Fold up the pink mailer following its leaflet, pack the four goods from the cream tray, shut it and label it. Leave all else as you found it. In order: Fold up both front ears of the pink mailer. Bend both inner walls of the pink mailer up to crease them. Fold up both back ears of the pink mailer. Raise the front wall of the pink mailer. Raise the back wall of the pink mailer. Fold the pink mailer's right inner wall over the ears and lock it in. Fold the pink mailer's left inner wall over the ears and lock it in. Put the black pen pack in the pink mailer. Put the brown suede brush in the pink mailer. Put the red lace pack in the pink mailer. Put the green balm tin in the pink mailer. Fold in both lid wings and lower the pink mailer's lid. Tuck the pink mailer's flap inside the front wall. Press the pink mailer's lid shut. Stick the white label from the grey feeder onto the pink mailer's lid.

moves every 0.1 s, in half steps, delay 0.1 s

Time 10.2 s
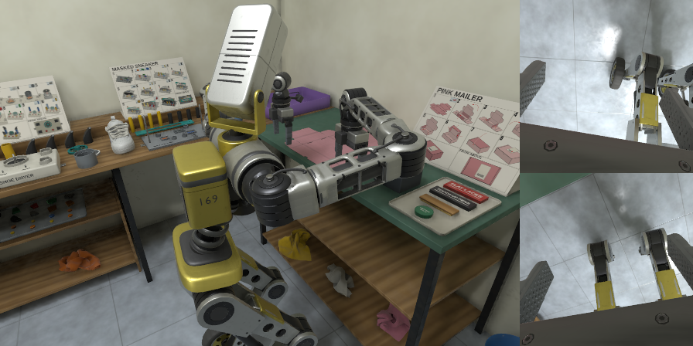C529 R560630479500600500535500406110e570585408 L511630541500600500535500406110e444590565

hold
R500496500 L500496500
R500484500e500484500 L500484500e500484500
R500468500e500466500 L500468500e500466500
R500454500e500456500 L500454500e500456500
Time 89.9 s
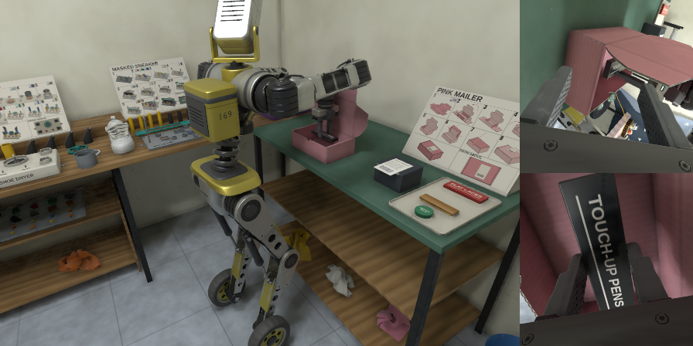C529 R559650586501600500585499552039e571567519 L542628645545550426528413459064e469587635

R506568501
R504540499
R502518498500500498511
hold
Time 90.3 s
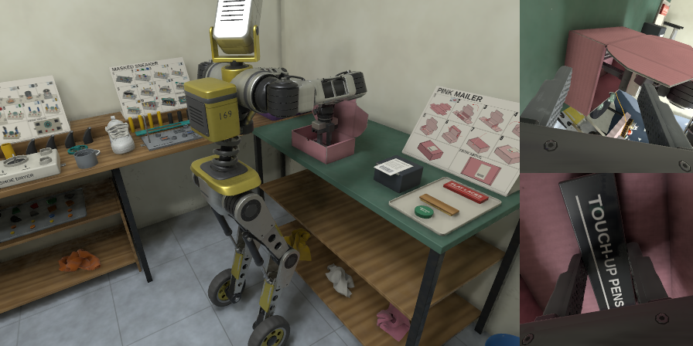C529 R560662587501600501585499553039e569577521 L543628645545550426528413459064e469587635

R502504500
hold
hold
hold
R498446498
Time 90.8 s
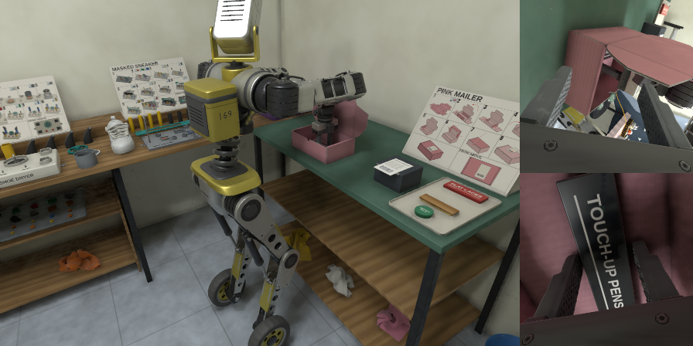C529 R560663586502600500585498553050e569577522 L542628645545550426528413459064e469587635

R498394492e516430479
R508380476e523420461
R521398453e529434441
R542432423500500502500e539452415
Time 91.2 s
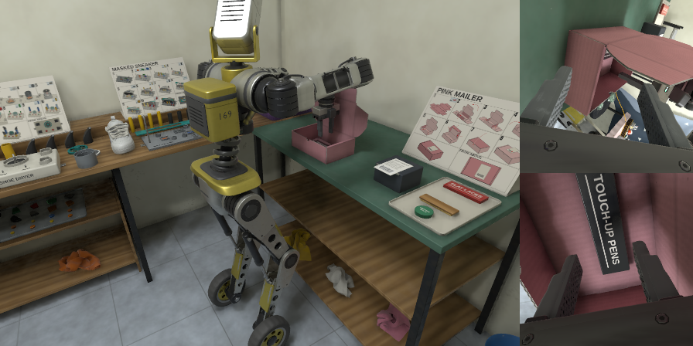C529 R561642583502600501585498553050e572565517 L542628645545549426528413459064e469587635

R558464397e541466394
R567486385e536482383
R569498385e527494385
R569502383498502500500e516498385
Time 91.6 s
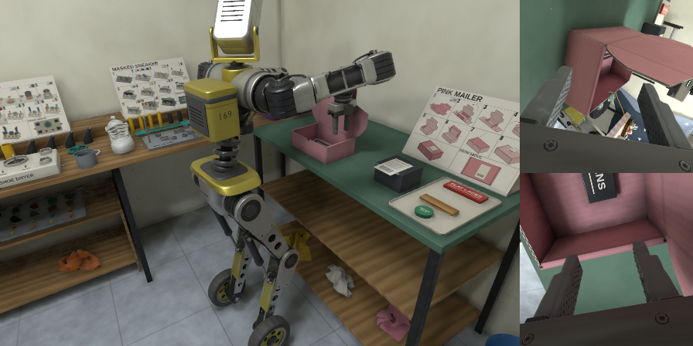C529 R574635560501600502585498553050e580557495 L543628645545550426528413459064e469587635

R569502383e507500387
R567500385
R567500385
R567502385
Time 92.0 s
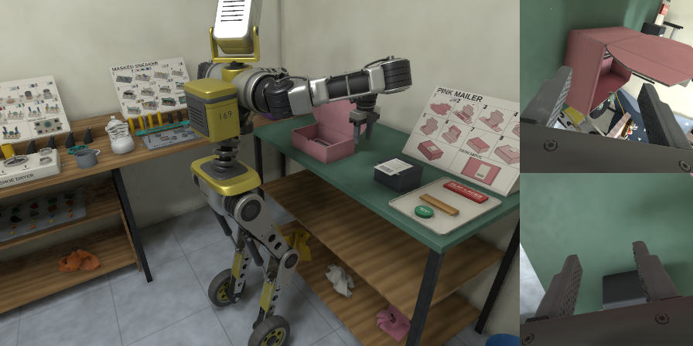C529 R589635535501600501585498552050e582558469 L543628645545550426528413459064e469587635

R569502385e476514407
R569500385500502500500e469512412
R570500387e466514421
R568500387
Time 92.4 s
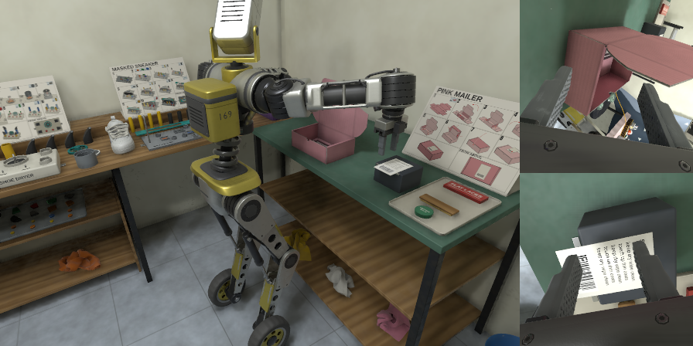C529 R604635509501600502586498551050e577561447 L542628645545550426528413459064e469587635

R567500385
R567500385498502498500
R568504387
R565522394
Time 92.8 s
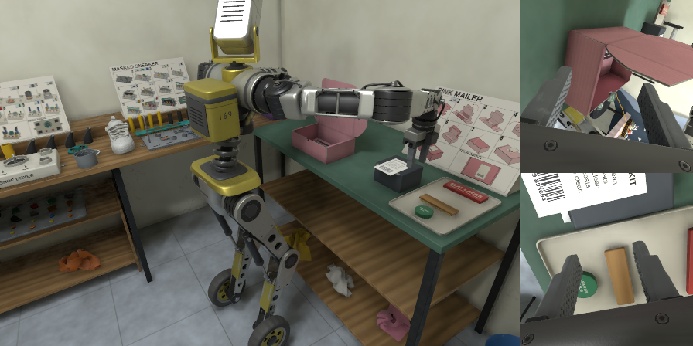C529 R620635484501600501586498550050e570566434 L542628645545550426528413459064e469587635

R559548405
R542580435
R524598465
R510568486
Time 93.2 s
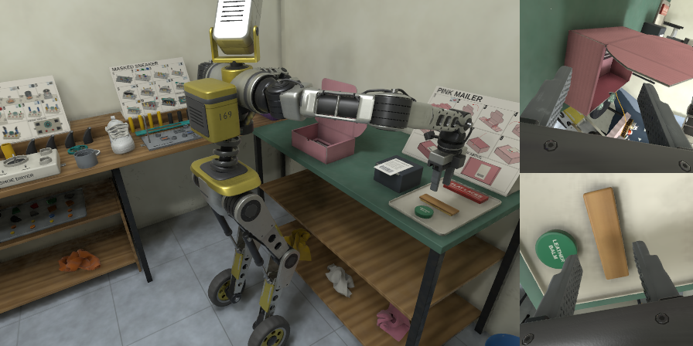C529 R631648466501600501586499550050e569569433 L543628645545550426528413459064e469587635

hold
R501500504
hold
R500504502
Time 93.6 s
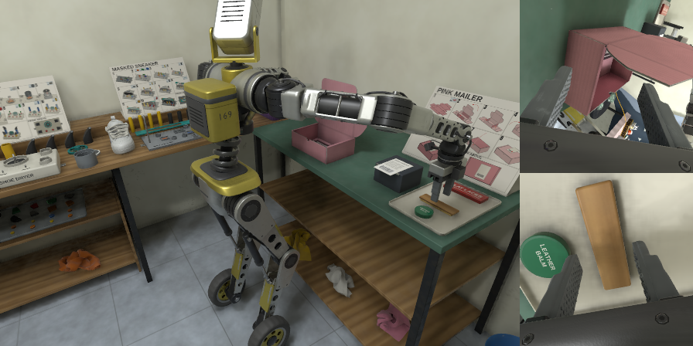C529 R631654465501600501586498550050e571571435 L542628645545550426528413459064e469587635

R500516500500502500500
R500528500
R500532502500502500500
R500530502
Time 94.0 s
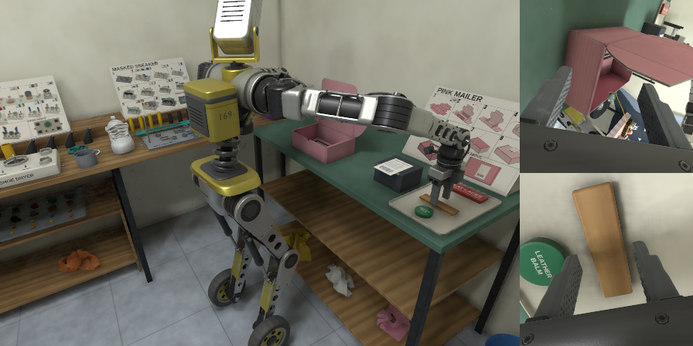C529 R631658465501600501587498550050e572572436 L543628645545550426528413459064e469587635

R500520500
R500510500
R500504500
hold
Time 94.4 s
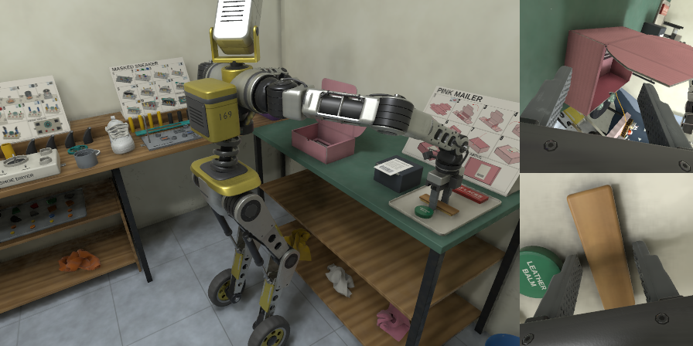C529 R631662466501600501587498549050e573574437 L543628645545550426528413459064e469587635

hold
R500500500500500500460
R500500500500500500460
R500500500500500500464
hold
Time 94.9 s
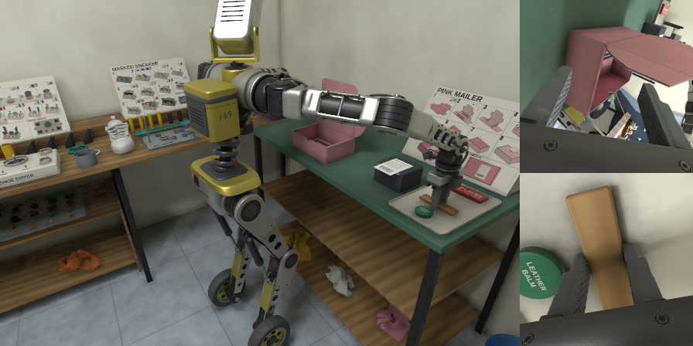C529 R631662466502600501587498549033e573574438 L543628645545550426528413459064e469587635

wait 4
R500446500
R494392503e477468466
R480380522
R466398545
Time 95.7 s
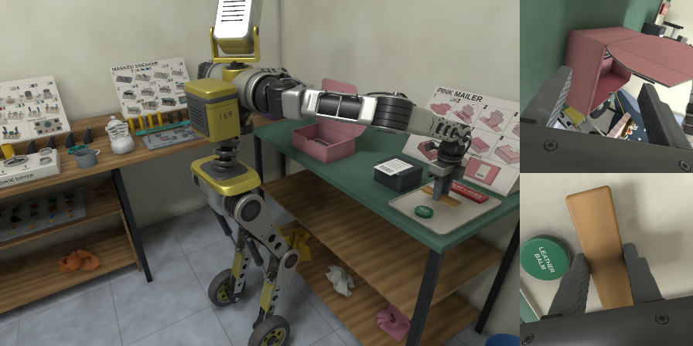C529 R631651466502600501587498549033e570571434 L543628645545550426528413459064e469587634

R447432573
R430464599500498502500
R419486609e512486520
R418498612
